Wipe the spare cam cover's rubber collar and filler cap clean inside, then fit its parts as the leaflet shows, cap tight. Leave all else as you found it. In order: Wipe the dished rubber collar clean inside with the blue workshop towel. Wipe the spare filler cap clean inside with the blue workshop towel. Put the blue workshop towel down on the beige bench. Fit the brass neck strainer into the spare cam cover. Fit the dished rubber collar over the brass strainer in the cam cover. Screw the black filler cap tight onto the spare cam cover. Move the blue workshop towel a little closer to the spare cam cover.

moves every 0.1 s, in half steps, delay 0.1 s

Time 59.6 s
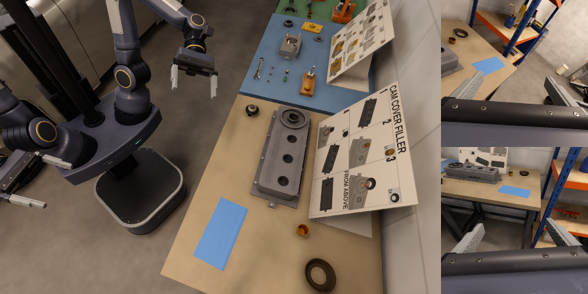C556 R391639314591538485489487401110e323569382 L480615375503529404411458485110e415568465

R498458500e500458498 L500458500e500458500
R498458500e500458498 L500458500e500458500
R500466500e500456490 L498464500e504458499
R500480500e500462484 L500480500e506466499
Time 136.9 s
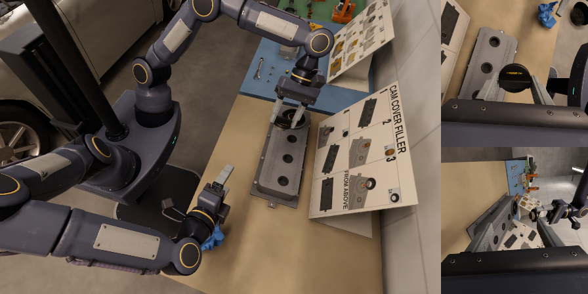C556 R504639318546530583514405527078e416572276 L547635363474587458403476511055e491572419

R506512490460538522500 L562552596541470482500
R504510489464536521500 L555556594539472484500
R502506489471530517500 L553560592538472487500
R502502493480520511500 L547556583532476486500
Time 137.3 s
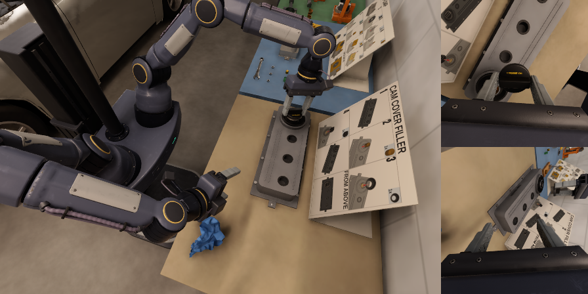C556 R506642316558559556539420545078e408561290 L562646383492598482402489483055e492574416

R501502496489510505500 L531552562524482490500
L517542537515490494500
L506524515
R499498502500500500500
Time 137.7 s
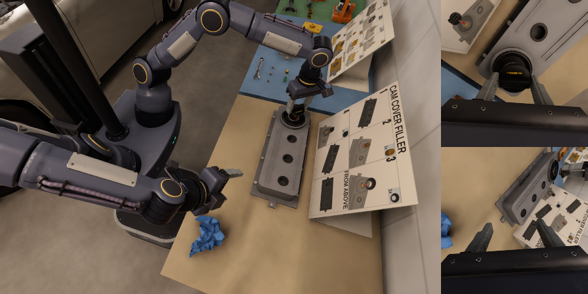C556 R506643315560567544547426548078e406559294 L569656396499600499405499469055e495577413

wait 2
L498500500
hold
R496498501
R496498499 L498500500
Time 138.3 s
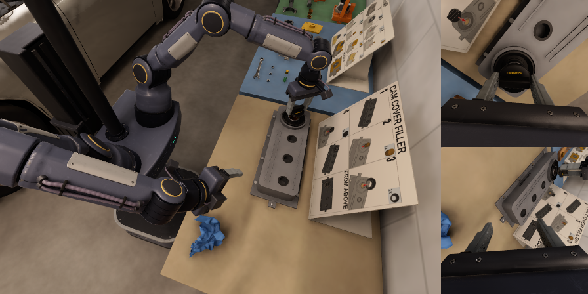C556 R506643315560567544547426548078e406559294 L569658397500600500405500469055e495578413

hold
R498500500
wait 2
L498500500
L498504500
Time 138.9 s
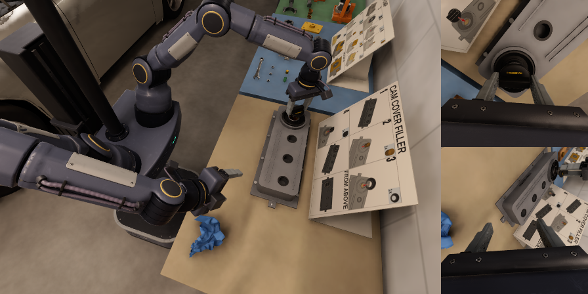C556 R506643315560567544547426548078e406559294 L569658397500600500405500469055e495578413

L498510500501500498500
L499512502
L499510502
L499510502
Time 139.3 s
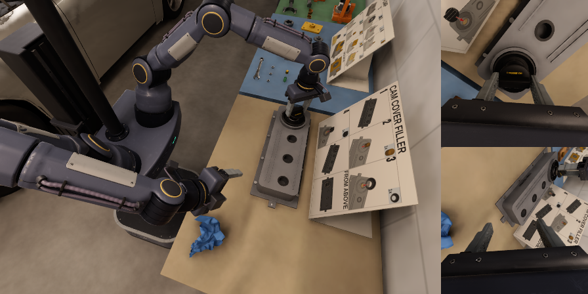C556 R506643315560567544547426548078e406559294 L569660397501600501405501469055e495578412

L498510500
L496510501
L498510500
L498510500
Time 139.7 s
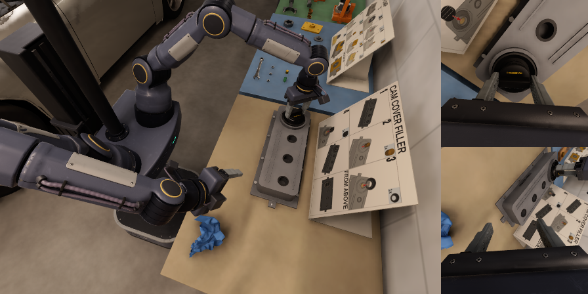C556 R506643315560567544547426548078e406559294 L569663397500600501405501469055e496578412

L498506500
L498498500
hold
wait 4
L498500500500522500500
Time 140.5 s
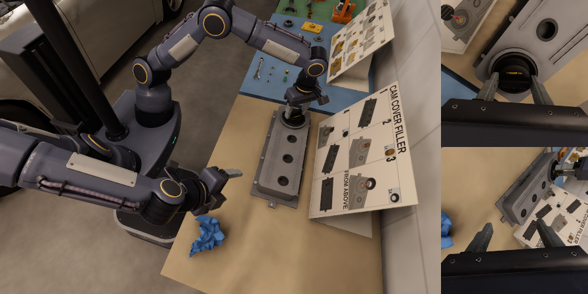C556 R506643315560567544547426548078e406559294 L569663397500600501405501469055e496579412

L498500500500550500500
L498500500500578500500
L498500500500598500500
L498502500500606500500
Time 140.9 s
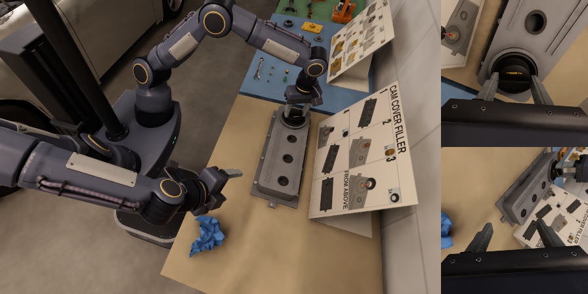C556 R506643315560567544547426548078e406559294 L569663397500600501400500502055e497579414

L498502500500612502500
L498502500500610502500
L498502500500610502500
L498502500500612502500
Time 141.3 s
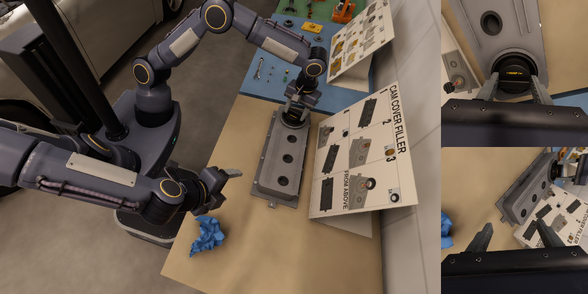C556 R506643315560567544547426548078e406559294 L569663397501600501430500572055e498579419

L498502500500608502500
L498502500502610501500
L498502500502612501500
L498502500502610500500
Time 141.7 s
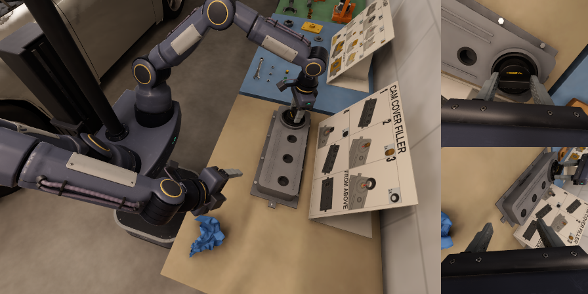C556 R506643315560567544547426548078e406559294 L569664397500600500504500600055e499580424

L498502500502608500500
L498502500502610500500
L498502500502610500500
L498502500502612500500
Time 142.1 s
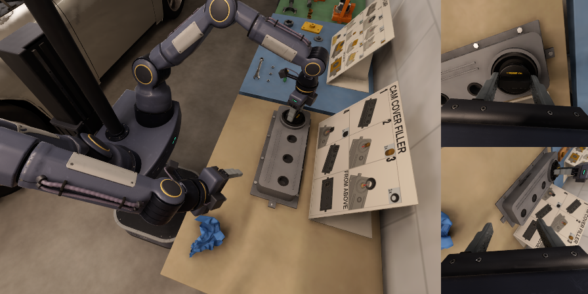C556 R506643315560567544547426548078e406559294 L569664397500600500574500567055e501582428

L498502500502612500500
L498502500500610500500
L498502500500612500500
L498502500500610500500
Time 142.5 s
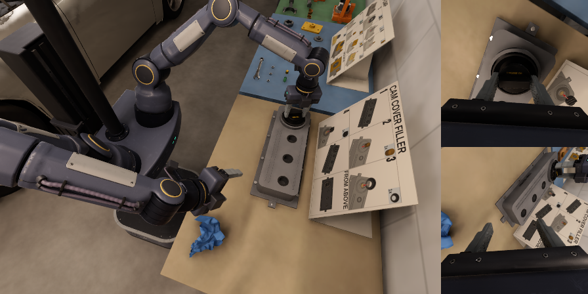C556 R506643315560567544547426548078e406559294 L569664397500600500600500493055e502584432

L498502500500612500500
L498502500500610500500
L498502500500610500500
L498502500500612500500
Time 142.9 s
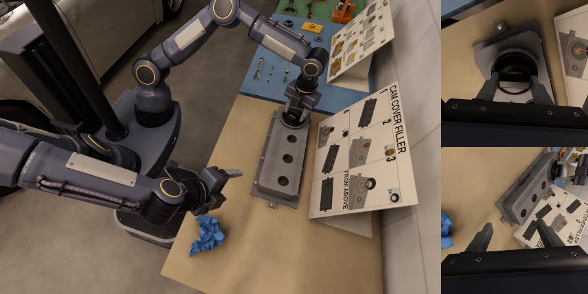C556 R506643315560567544547426548078e406559294 L569664397500600500564500423055e503586436

L498502500500606502500
L498502500500588502500
L498502500500564500511
L498502500500536500500
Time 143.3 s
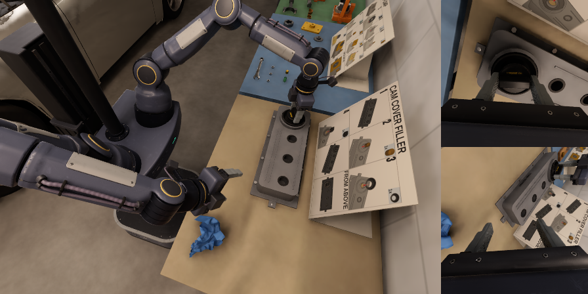C556 R506643315560567544547426548078e406559294 L569664397500600500495500400055e505589439

hold
L498500500
hold
hold
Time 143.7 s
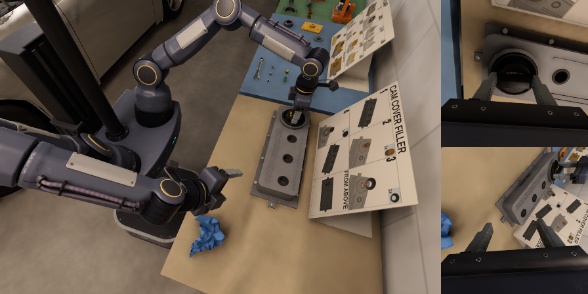C556 R506643315560567544547426548078e406559294 L569664397500600500479500402066e505589439

L498498500
hold
L498498500500496500500
L498498500500476500500e502504500
L498498500500452498500
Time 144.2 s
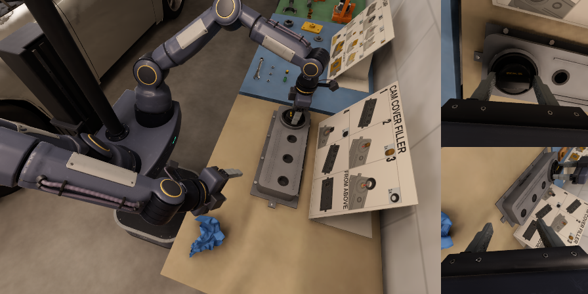C556 R506643315560567544547426548078e406559294 L569664397500600500482500402066e505589439

L498500500500424498500
L498498500500400500500
L498498500500392500500
L499498502500390500500
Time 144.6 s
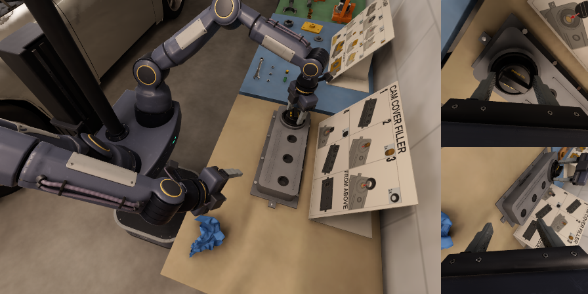C556 R506643315560567544547426548078e406559294 L569664397500600500541500409066e504588438

L498498500500390500500
L498498500500386500500
L498498500500388500500
L498498500500390500500
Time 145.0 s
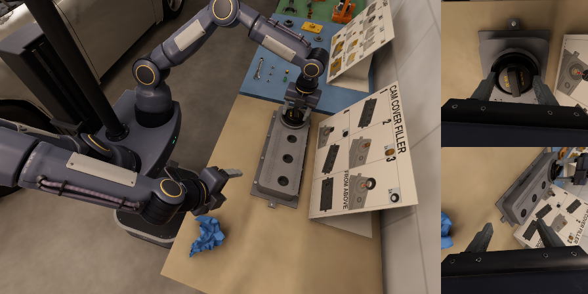C556 R506643315560567544547426548078e406559294 L569664397500600500594500467066e503585434

L498498500500390498500
L498498500500390498500
L498498500500390500500
L498498500500390500500
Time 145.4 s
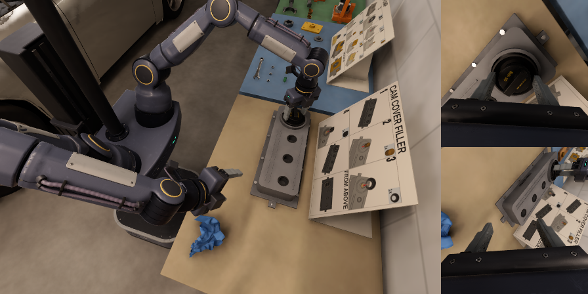C556 R506643315560567544547426548078e406559294 L569664397501600500589499546066e501583430

L498500500500410500500
L499500502500432500460
L498498500500464500460
L498498500500488500460
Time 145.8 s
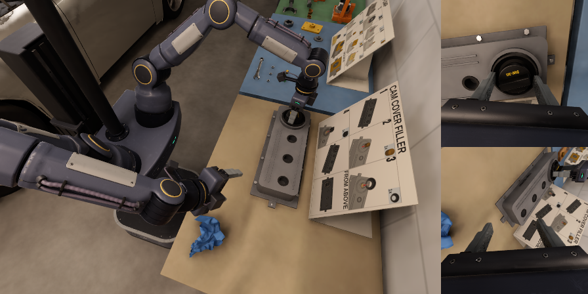C556 R506643315560567544547426548078e406559294 L569664397500600501549499587066e500581426

hold
L498500500500500500460
L498500500500500500490
L498500500500504500490
L498500500500524500490
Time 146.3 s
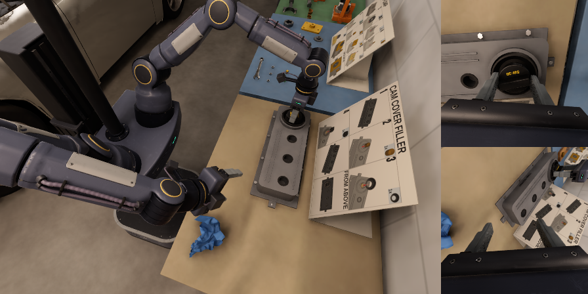C556 R506643315560567544547426548078e406559294 L569664397500600501547499588055e500581426

L496500501500548500500
L496500501500572500500
L498500500500592500500
L498500500500598500500e512514524
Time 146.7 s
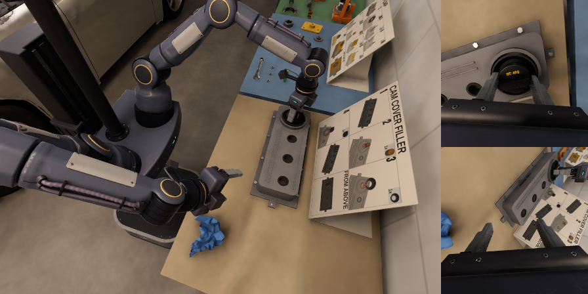C556 R506643315560567544547426548078e406559294 L569664397501600501572499569055e501582427

L498500500500600500500
L498500500500600502500
L498500500500602502500
L498500500500602500500
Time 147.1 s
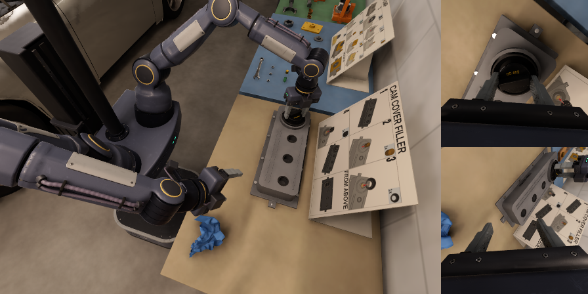C556 R506643315560567544547426548078e406559294 L569664397500600501600499505055e502584432

L498500500500602502500
L498500500500600502500
L498500500500596502500
L498500500500586502500
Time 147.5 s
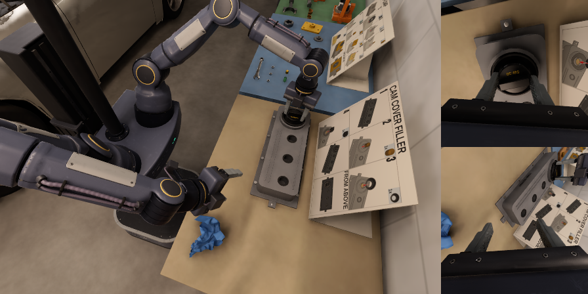C556 R506643315560567544547426548078e406559294 L569665397501600500577500436055e503586435

L498500500500574502500
L500500500502560500500
L500500500502550500500
L500500500502544500500
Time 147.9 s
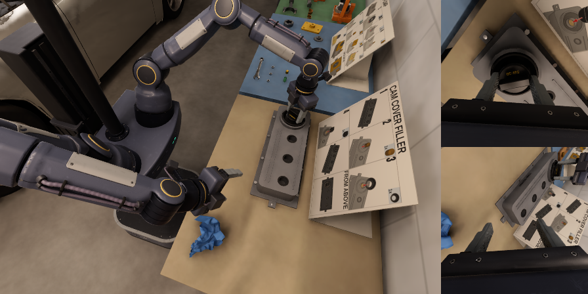C556 R506643315560567544547426548078e406559294 L569665397500600500532500405055e504588438

L500500500502538500500
L500500500502534500500
L500500500502530500500
L500500500502524500500
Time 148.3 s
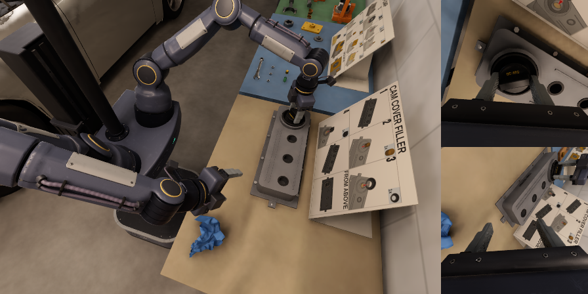C556 R506643315560567544547426548078e406559294 L569665397500600500506500400055e505589439

L498500500500516500500
L496500501500512500500
L496500501500510500500
L498500500500510500500
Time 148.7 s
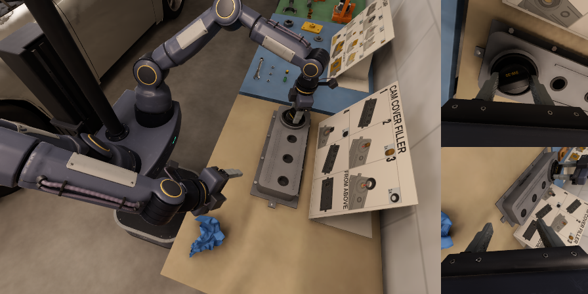C556 R506643315560567544547426548078e406559294 L569665397500600500494500400055e505589439

L498500500500510500500
L498500500500510500500
L498500500500512500500
L498500500500512500500
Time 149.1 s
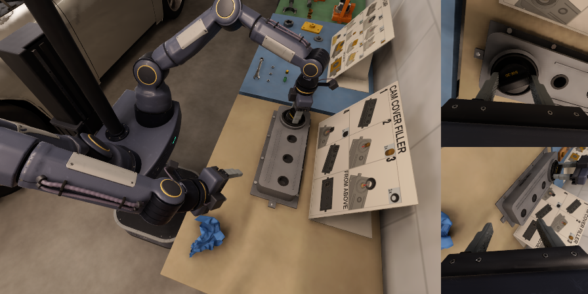C556 R506643315560567544547426548078e406559294 L569665397500600500489500401055e505589439

L498500500500512500500
L496500501500512500500
L498498500500498500500
hold
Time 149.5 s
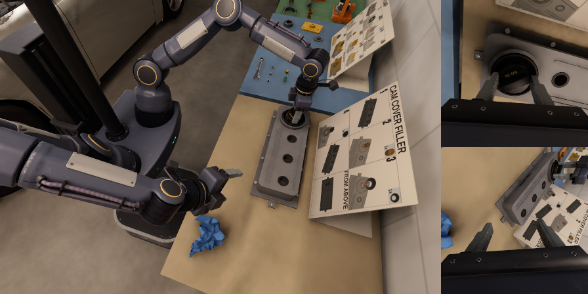C556 R506643315560567544547426548078e406559294 L569665397500600500484500401055e505589439

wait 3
L498496500500498500513
hold
L498494500
hold
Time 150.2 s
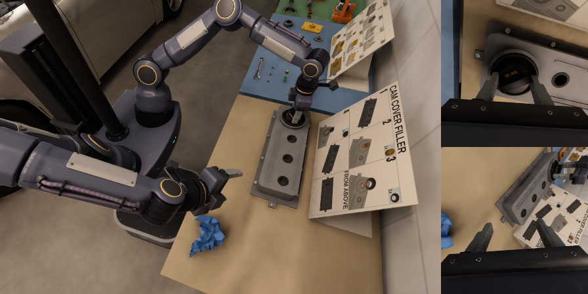C556 R506643315560567544547426548078e406559294 L569665397500600501485500401059e505589439

hold
L498496500
L498474500
L498448500500498498500
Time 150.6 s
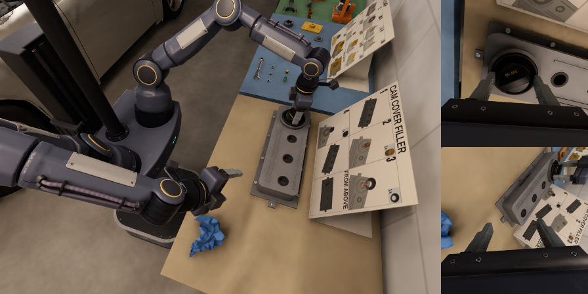C556 R506643315560567544547426548078e406559294 L569664397500600501486501401068e505589439

L501428498493486489500
L504420493487472479500
L502438493481460472500
L497460495478454466500
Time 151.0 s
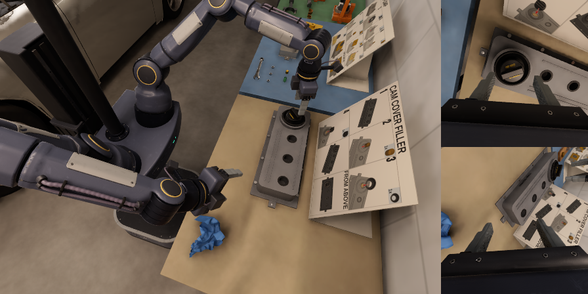C556 R506643315560567544547426548078e406559294 L570649396511599495499495400068e500582441

L476472504477452464500
L449472512477452464500
L423474522478456468500
L411478525481464474500
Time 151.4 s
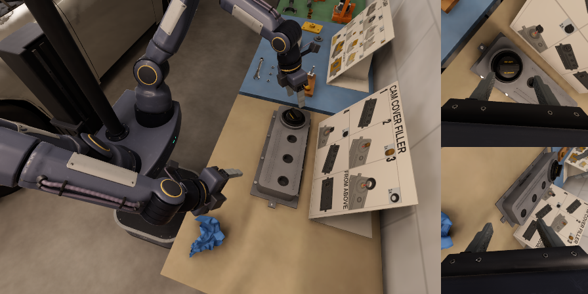C556 R506643315560567544547426548078e406559294 L563643397539591488529475408068e483569448

L421484523485474479500
L442488516490482486500
L469494509494488493500
L490498502
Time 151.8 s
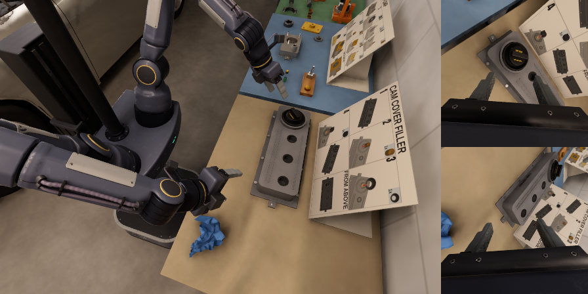C556 R506643315560567544547426548078e407559294 L549640401554584488541462417068e462559452

hold
hold
hold
hold
hold
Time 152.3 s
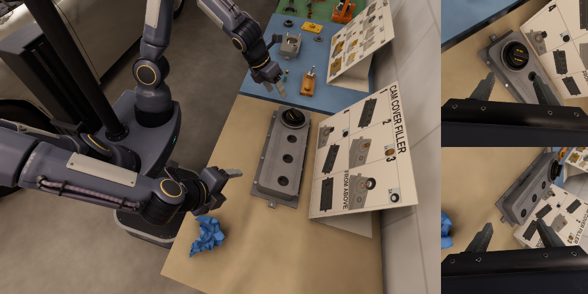C556 R506643315560567544547426548078e407559294 L549640401554584488542461418068e461558452

L499496502
hold
hold
hold
R495502495505510505497
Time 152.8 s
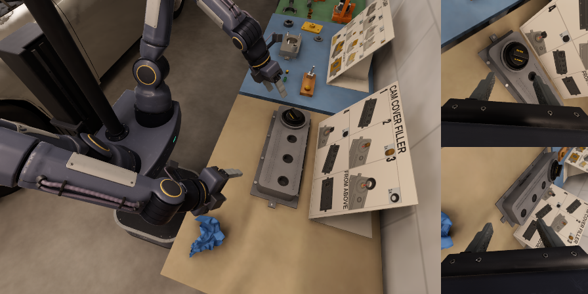C556 R506643315560567544547426548078e406559294 L549639401554584488542461418068e461558452

R491508490513522511500
R486512485521534518500
R483516479528542522500
R482516476530548524500
